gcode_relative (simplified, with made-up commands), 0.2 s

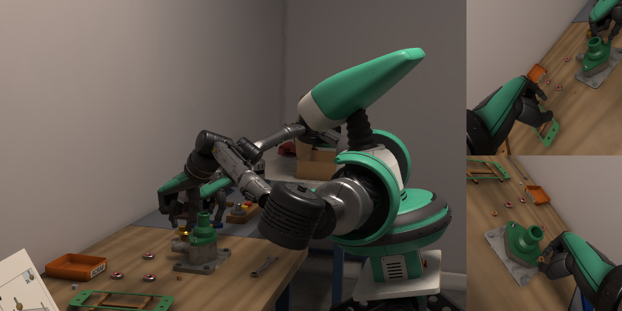R 486 -54 89, -2 0 -100, 92 39 -2, 0, tips 14 37 123, 16 60 125, 7 44 69, -10 40 61, -21 40 55. L 455 224 167, 1 0 -100, -94 34 -1, 15, tips 15 -26 125, 15 -68 126, 6 -43 74, -10 -40 66, -22 -39 60. Base. Camera -103 1554 575, 31 -94 -17, -95 -31 1

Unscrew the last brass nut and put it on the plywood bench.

T1 G91 G1 X0.4 Y0.1 Z1.6 A0.6 B-0.2 C19.3 S0.0
T1 M100 (middle) 0.0 0.1 -1.6
T1 M100 (ring) 0.0 0.0 -1.5
T1 M100 (little) 0.2 0.3 -1.0
T2 G91 G1 X0.0 Y0.0 Z0.0 A0.0 B0.0 C0.0 S14.5
